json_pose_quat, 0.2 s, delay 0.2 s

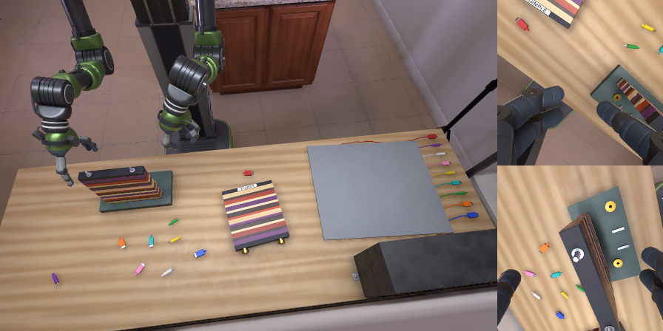R 629 -201 1169, 11 -3 -99, -97 23 -12, 116, tips 0 -67 146, 12 66 147, -12 66 147. L 596 125 1208, 0 0 -100, 61 -79 0, 31, tips 0 25 145, 12 -24 147, -12 -23 146. Base. Camera 1074 296 1923, -47 3 -88, 7 100 0
{"right": {"position": [0.629, -0.201, 1.169], "rotation": [0.034, -0.620, 0.783, -0.047], "gripper": 0.116, "thumb": [0.000, -0.067, 0.146], "index": [0.012, 0.066, 0.147], "middle": [-0.012, 0.066, 0.147]}, "left": {"position": [0.596, 0.125, 1.208], "rotation": [0.000, 0.947, 0.323, 0.000], "gripper": 0.031, "thumb": [0.000, 0.025, 0.145], "index": [0.012, -0.024, 0.147], "middle": [-0.012, -0.023, 0.146]}, "base": [0.000, 0.000, 0.000]}

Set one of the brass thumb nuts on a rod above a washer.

{"right": {"position": [0.578, -0.189, 1.166], "rotation": [0.034, -0.578, 0.814, -0.042], "gripper": 0.084, "thumb": [0.000, -0.050, 0.146], "index": [0.012, 0.048, 0.147], "middle": [-0.012, 0.048, 0.147]}, "left": {"position": [0.595, 0.125, 1.208], "thumb": [0.000, 0.025, 0.146], "middle": [-0.012, -0.024, 0.147]}}
